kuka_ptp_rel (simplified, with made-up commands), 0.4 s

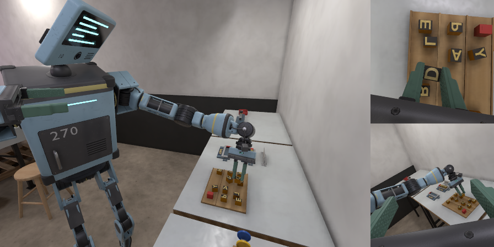R joints 72 38 -23 121 -75 56 -5, 413 -72 492, 14 99 -7, 98 -15 -13, 110. L joints 76 39 -36 35 -104 87 -89, 597 462 76, 14 -43 -89, -95 -30 -1, 24. Torso joints 482. Base. Camera 918 -134 578, -69 63 -36, 68 73 -3

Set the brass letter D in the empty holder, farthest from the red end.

R: PTP_REL {A1 -0.10, A2 0.04, A3 0.10, A4 -0.09, A5 0.15, A6 0.05, A7 -0.17}
L: PTP_REL {A1 -14.92, A2 12.18, A3 5.92, A4 26.64, A5 1.41, A6 -9.30, A7 34.73}
L: GRIP(15.2)
